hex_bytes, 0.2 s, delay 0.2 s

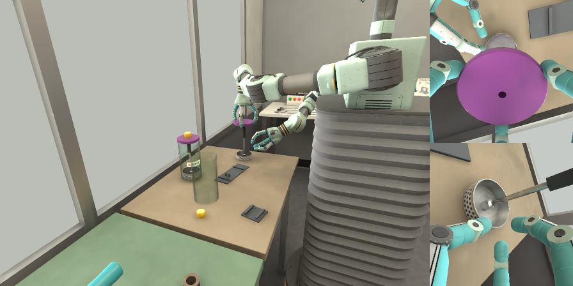R 196 451 1181, -86 50 8, -16 -43 89, 28, tips 0 -22 146, 19 11 147, -19 11 147. L 135 314 1169, 0 100 0, -32 0 -95, 95, tips 0 57 146, 48 -27 147, -48 -27 147. Base. Camera 520, -2 34 94, 100 5 0

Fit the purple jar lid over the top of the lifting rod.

800800800800800800CD78008008008008008008008008007F57FE83B8008008006F8800800800800800800800800800800800800
